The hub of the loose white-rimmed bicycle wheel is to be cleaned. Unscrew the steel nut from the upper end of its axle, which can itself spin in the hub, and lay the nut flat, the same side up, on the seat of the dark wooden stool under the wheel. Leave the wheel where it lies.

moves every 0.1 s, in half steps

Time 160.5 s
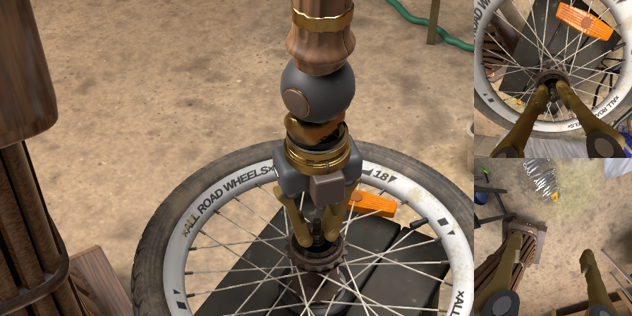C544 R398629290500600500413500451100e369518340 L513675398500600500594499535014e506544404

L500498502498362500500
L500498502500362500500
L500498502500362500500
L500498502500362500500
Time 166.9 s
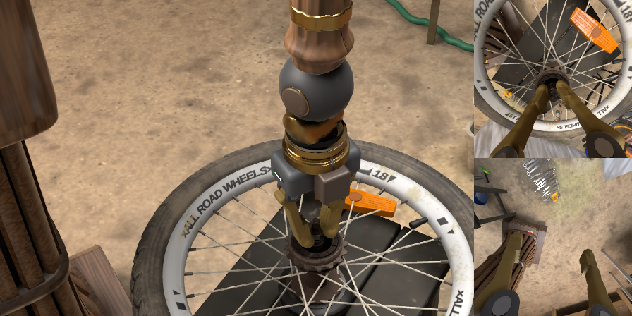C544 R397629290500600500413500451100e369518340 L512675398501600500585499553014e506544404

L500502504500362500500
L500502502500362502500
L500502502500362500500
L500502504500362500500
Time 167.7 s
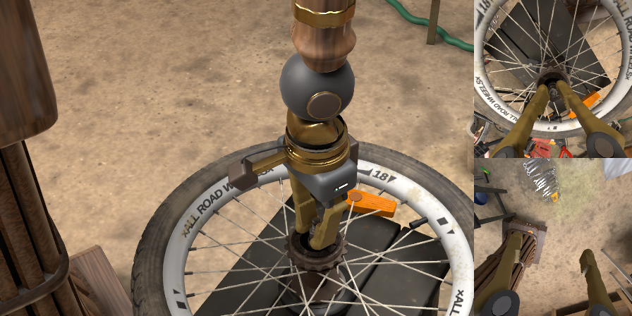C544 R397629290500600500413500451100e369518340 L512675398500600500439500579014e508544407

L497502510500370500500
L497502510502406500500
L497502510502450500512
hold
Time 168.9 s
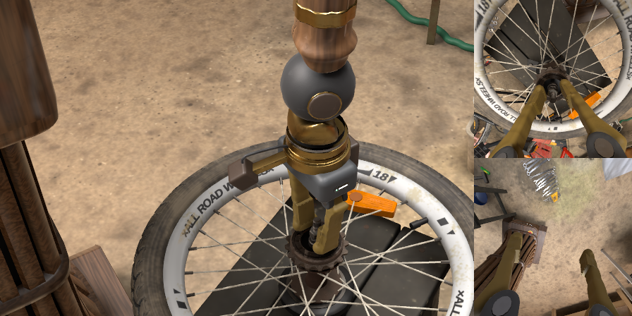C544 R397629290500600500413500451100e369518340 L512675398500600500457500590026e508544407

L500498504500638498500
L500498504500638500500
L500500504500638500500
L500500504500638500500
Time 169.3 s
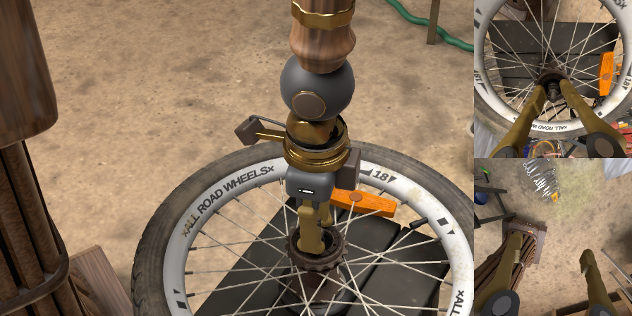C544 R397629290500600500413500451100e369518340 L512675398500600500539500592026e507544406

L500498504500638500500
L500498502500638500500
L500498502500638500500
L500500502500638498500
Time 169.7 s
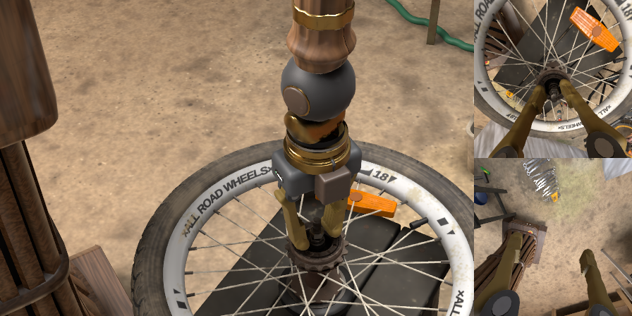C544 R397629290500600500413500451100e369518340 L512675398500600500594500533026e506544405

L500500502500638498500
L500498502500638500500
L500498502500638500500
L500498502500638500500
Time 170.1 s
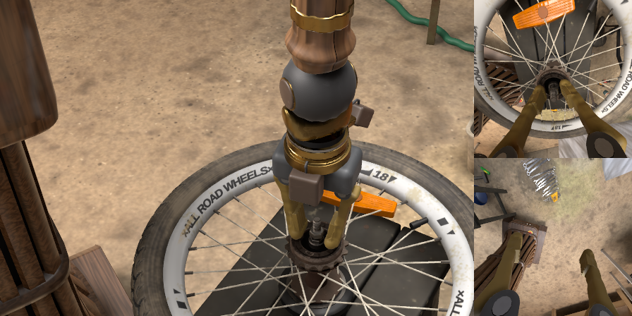C544 R398629290500600500413500451100e369518340 L512675398500600500588500452026e506544404

L498500504500638500500
L498500504500638500500
L498500504500630500500
L496500501500594500500
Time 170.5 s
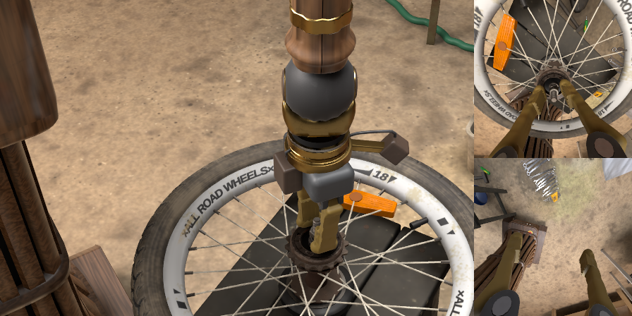C544 R398629290500600500413500451100e369518340 L513675398500600500526500404026e504544402

hold
L494500503500516500500
hold
hold
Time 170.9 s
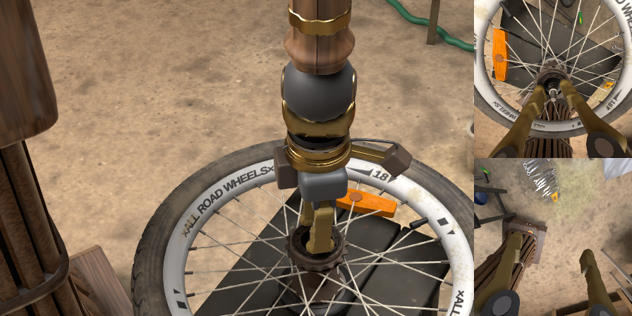C544 R397629290500600500413500451100e369518340 L513675398500600501513501401026e504544401

L496500503498500500474
hold
hold
hold
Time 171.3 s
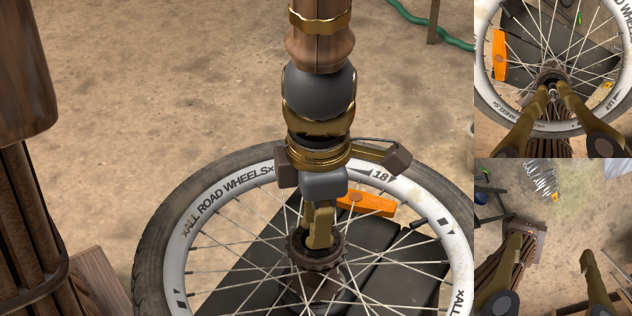C544 R397629290500600500413500451100e369518340 L513675398500600500513500401014e503544401

hold
hold
L496500503500456500500
L496500503500412500500
L496500503500378500500
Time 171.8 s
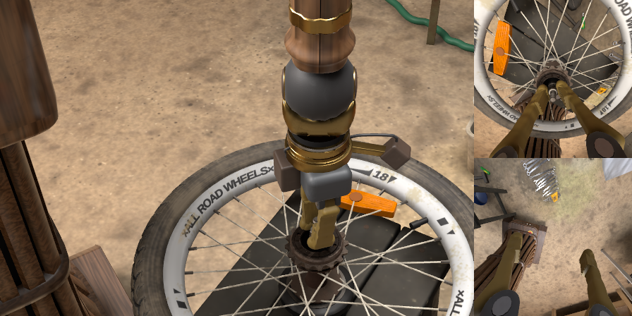C544 R397629290500600500413500451100e369518340 L513675398500600500534500406014e504544402

L496500503500370500500
L496500501500370500500
L498500502500370500500
L498500502500370500500
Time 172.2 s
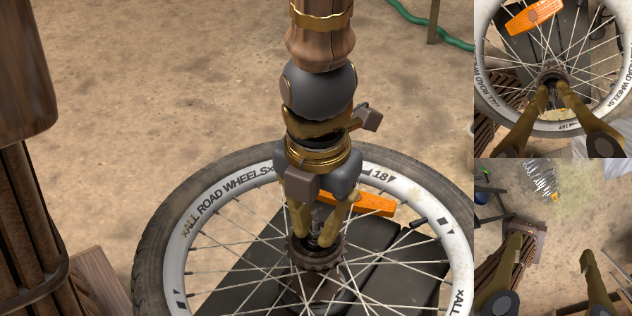C544 R397629290500600500413500451100e369518340 L512675398500600500591500458014e505544403

L498500504500370500500
L498500504500370500500
L498502504500370500500
L500502504500370500500
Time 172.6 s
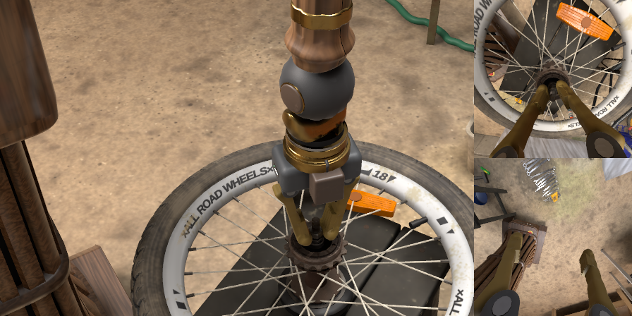C544 R397629290500600500413500451100e369518340 L512675398500600500597500525014e506544405

L500502504500370500500
L500502504500370500500
L500502504500370500500
L500502504500370500500
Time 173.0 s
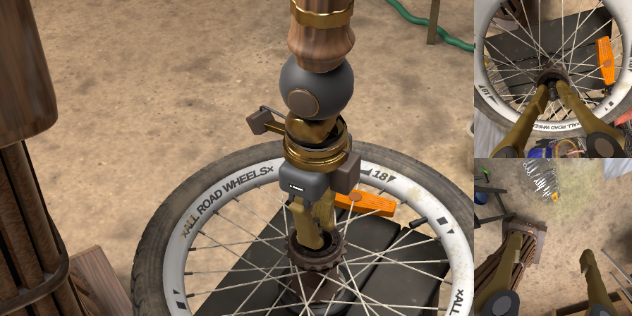C544 R397629290500600500413500451100e369518340 L512675398500600500542500591014e507544406

L500502504500370500500
L500502504500370500500
L500502504500370502500
L500502504500370502500
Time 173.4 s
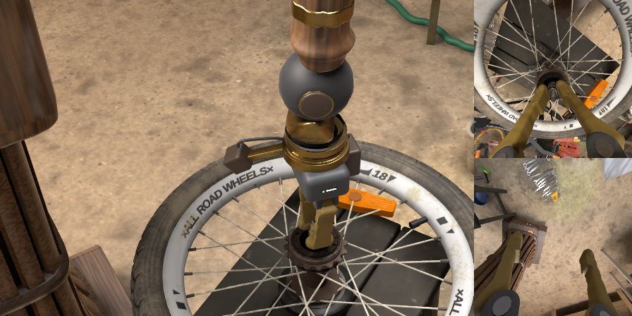C544 R397629290500600500413500451100e369518340 L512675398500600500465500594014e508544407

L499502506500376500500
L499502506500412500500
L499502506500454500518
hold
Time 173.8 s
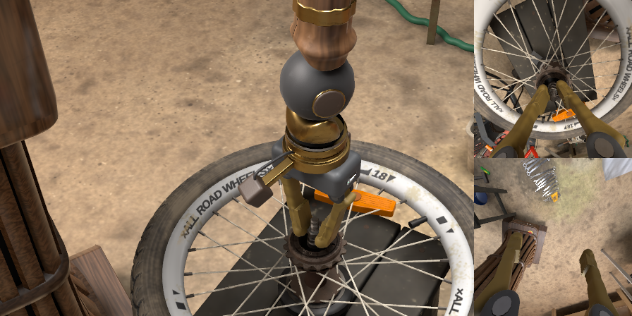C544 R397629290500600500413500451100e369518340 L512675398499600500419500559015e509544408

hold
L499500506500500498500
L499500506498500500500
L498498504487500508500
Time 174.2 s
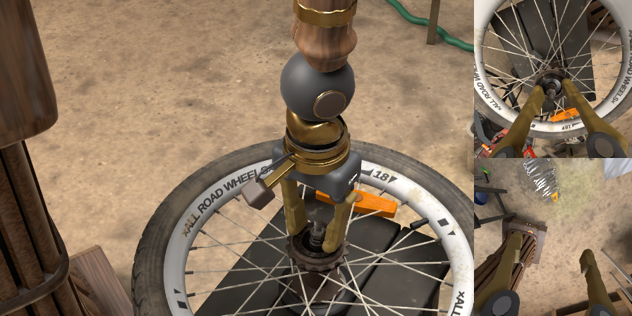C544 R397629290500600500413500451100e369518340 L512675398500600500419500558032e509544409

L496498500473500519500
L496496498465500526500
L494496497460500527500
L494494497460500527500e538536581
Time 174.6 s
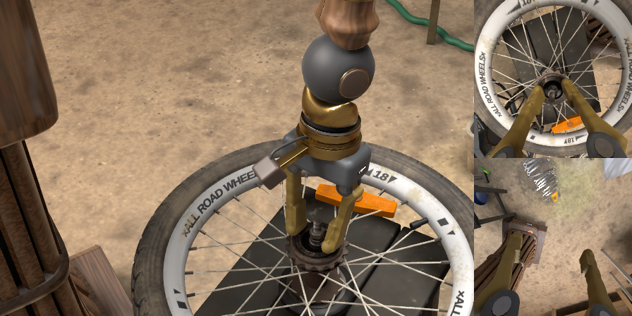C544 R398628290500600501413500451100e369518340 L512675397487597482419500558032e518547427

L496494500460500527500
L500494502460500527500
L500494502460500527500
L498492504460500527500
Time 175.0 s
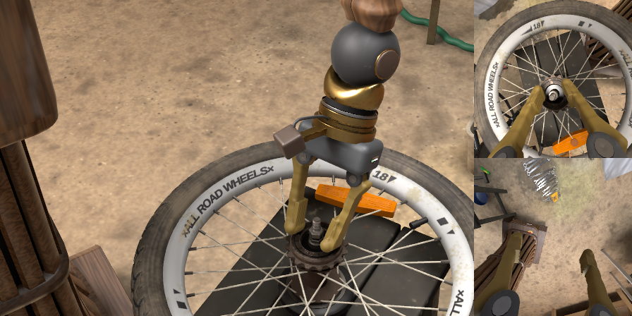C544 R398629290500600501413500451100e369518340 L511674396471587460419500558032e523554444

L498492504460500527500
L498492504460500529500
L500492504460500529500
L500492504460500529500
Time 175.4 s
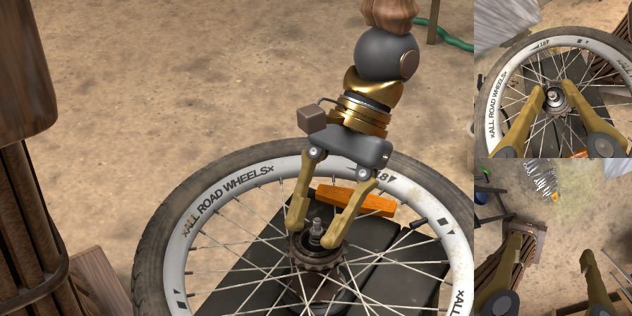C544 R397629290500600501413500451100e369518340 L511674396457569441419499559032e525563454

L501492504458498527500
L501492506458498527500
L501492506460498527500
L501492506460500527500
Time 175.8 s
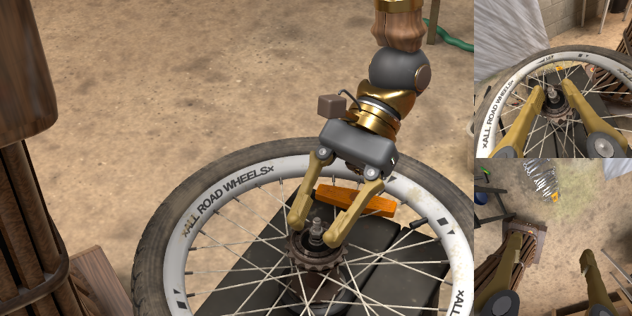C544 R398628290500600500413500451100e369518340 L511673397448545427419500558032e526576459

L500492504460500527500
L500494504467500524500
L498496504476500517500
L498498504487500510500
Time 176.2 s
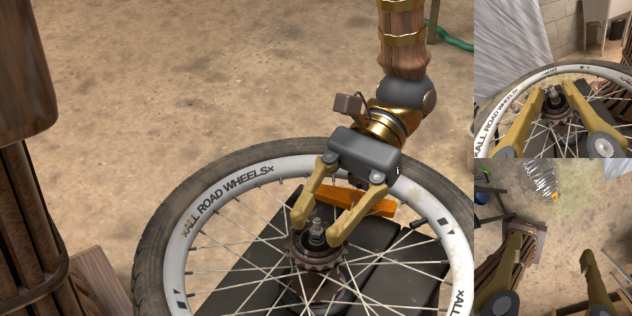C544 R398629290500600500413500451100e369518340 L512672397443523421419500558032e525587455

L496498503493500505500
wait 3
L500498502
hold
hold
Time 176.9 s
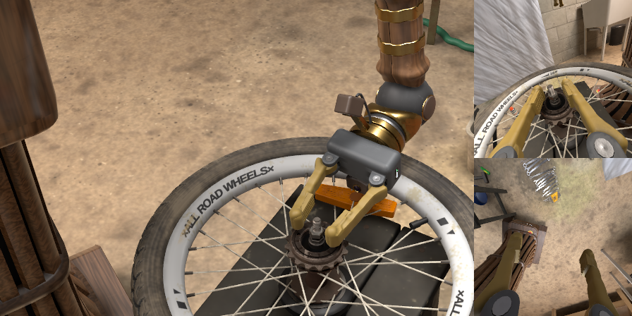C544 R397629290500600500413500451100e369518340 L511672397442517420419500558032e525589454

L500496500
L500496498500500500468
L500496500
hold
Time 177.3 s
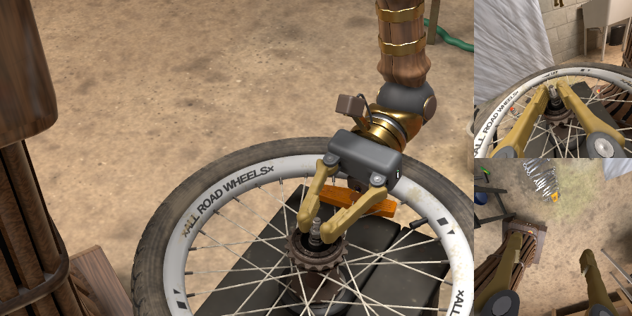C544 R398629290500600500413500451100e369518340 L512672397442517420419500558014e525589454

hold
hold
hold
L500494502
L500488502
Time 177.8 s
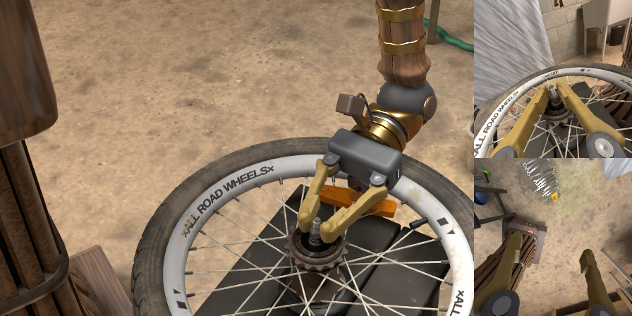C544 R398629290500600500413500451100e369518340 L512672397442517420419500558014e525589454

L498478502
L498470502
L498464502
L500460502
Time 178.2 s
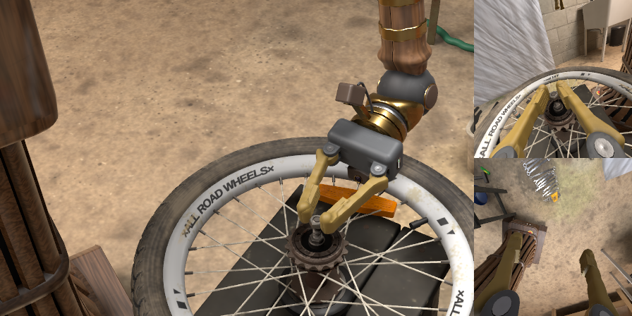C544 R397629290500600500413500451100e369518340 L512667397443518420419500558014e525585457

L500464502
hold
L498488502
hold
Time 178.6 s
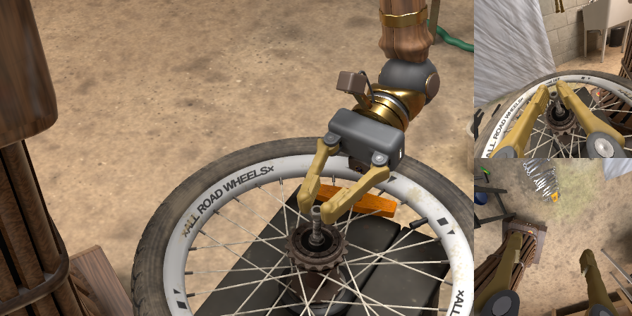C544 R398629290500600500413500451100e370518340 L512664397442517420419500558014e525582461

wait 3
L502496502
L504494502
hold
hold
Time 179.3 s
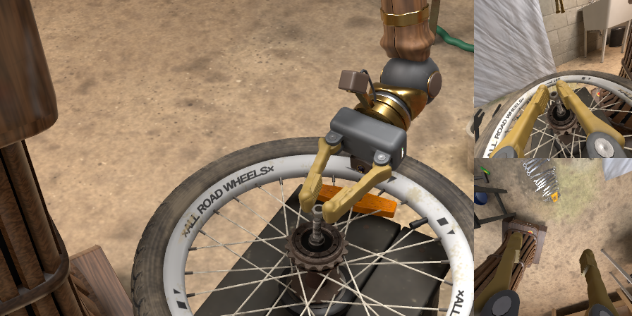C544 R397629290500600500413500451100e369518340 L512663397442517420419500558014e525582461

hold
L495500540500486500500
L493504576500472500500
L491506608500460500500
L492504614498458500500
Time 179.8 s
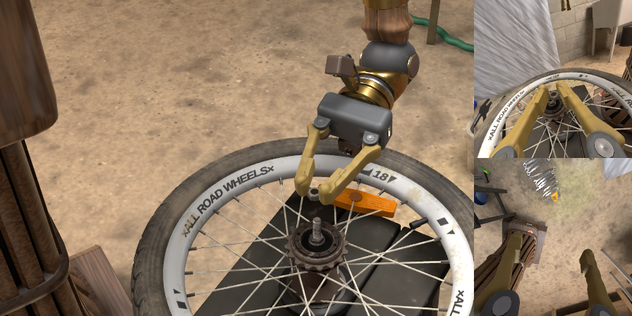C544 R397629290500600501413500451100e369518340 L512664404451517415413500550014e522582473

L490504614500458500500
L490506616500458500500
L490508616500456500500
L490508616500456500500
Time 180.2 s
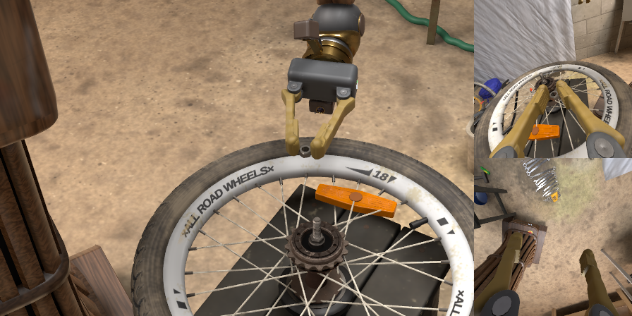C544 R397628290500600501413500451100e370518340 L510666426477517404403500523014e509584497

L491508610500456500500
L491510606500458500500
L491520604500462500500
L494532600500466500500
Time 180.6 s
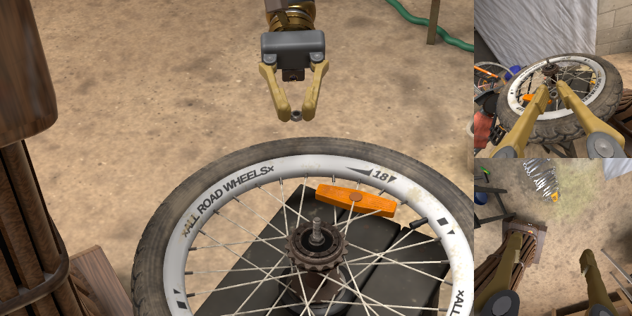C544 R397629290500600501413500451100e370518340 L509668445503518402400500497014e497584510

L494552596498470500500
L495570592500474500500
L495590574500482500500
L497602554502488500500
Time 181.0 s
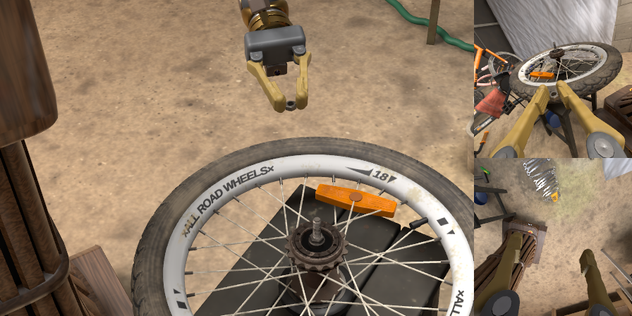C544 R397629290500600501413500451100e370518340 L508677459517517403402500483014e484596516

L499606526
L501602504502496500500e478602463
L505586476e493584459
L512566455
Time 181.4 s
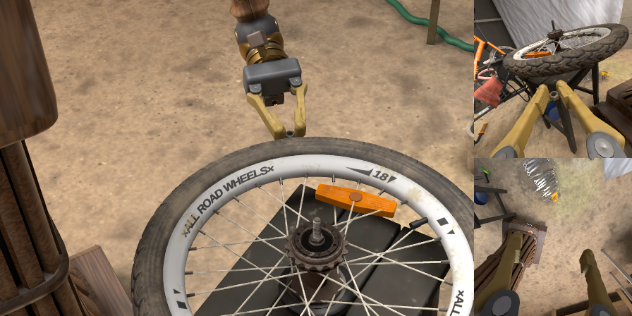C544 R397629290500600500413500451100e369518340 L508696463521517404402500479014e478615511

L516542439
L516524433
L514514435
L513508441
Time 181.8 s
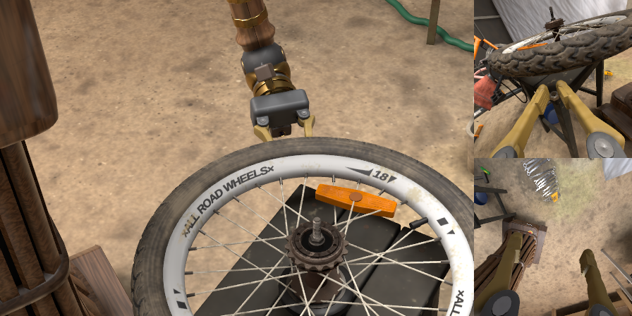C544 R397629290500600500413500451100e369518340 L510702453521517404402500478014e479620507

L512506449
L509508457
L506510467
L503514478
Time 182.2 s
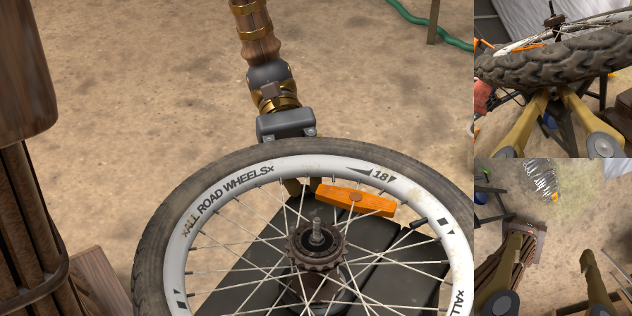C544 R397629290500600500413500451100e369518340 L512703443521517404402500478014e480622505

L501512490
hold
hold
hold
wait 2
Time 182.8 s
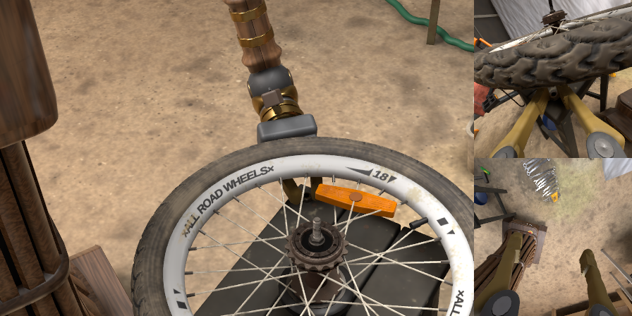C544 R397629290500600500413500451100e369518340 L512705442521518404402500478014e480624504

L500500502
L500502502
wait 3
L500502502500500500518
hold
hold
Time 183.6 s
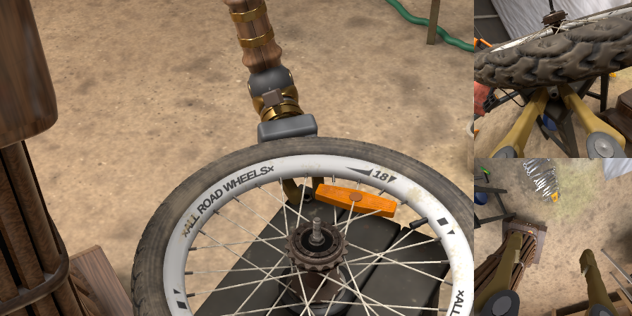C544 R397629290500600500413500451100e369518340 L513705442521517404402500478023e480624503

hold
hold
hold
L494498513
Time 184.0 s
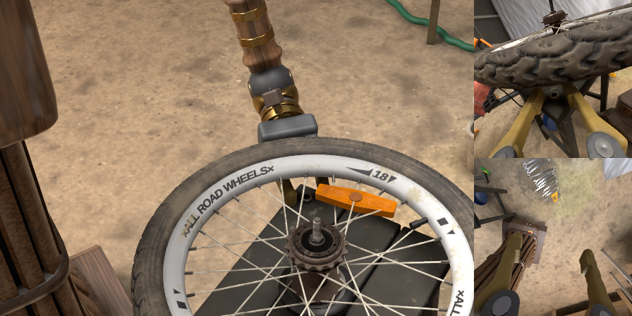C544 R397629290500600500413500451100e369518340 L513705442521517404402500478032e480624503

L489490537
L484484565
L482482584
L480480594500500500540
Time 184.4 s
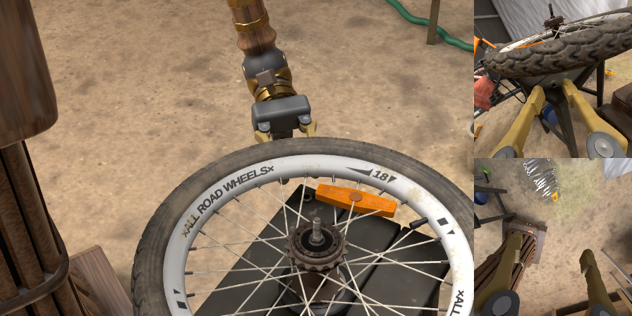C544 R397629290500600500413500451100e369518340 L510703451521518404402500479032e479621506

L478472600500500500540
L478452594498500500540
L482432582498500500540
L487432557498500500538
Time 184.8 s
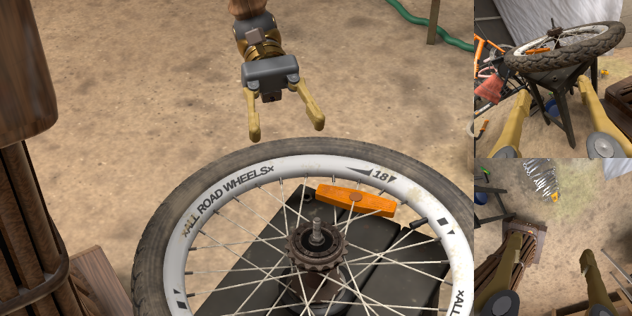C544 R397629290500600500413500451100e369518340 L507694469521518404402500478091e477614512

L494454530
hold
hold
L500500502
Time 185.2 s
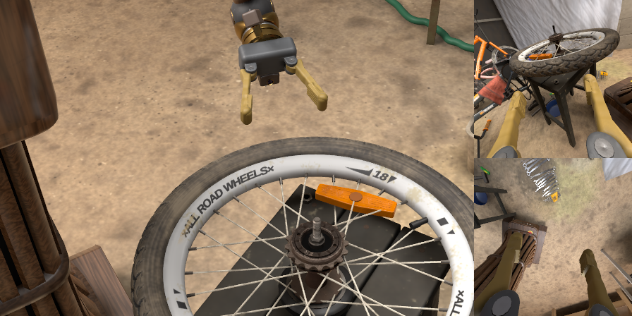C544 R398629290500600500413500451100e369518340 L506690471521517404402500478100e478608514

hold
hold
hold
hold
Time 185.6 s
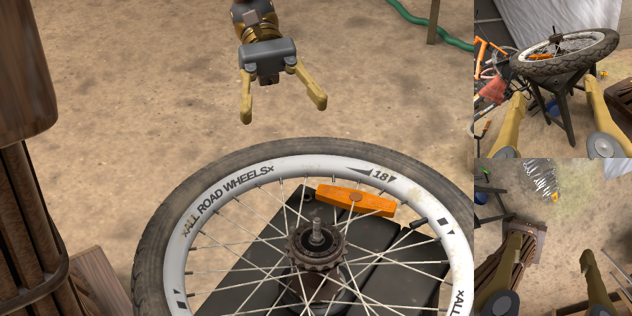C544 R397629290500600500413500451100e369518340 L506690471521517404402500479100e478608514

hold
hold
hold
hold
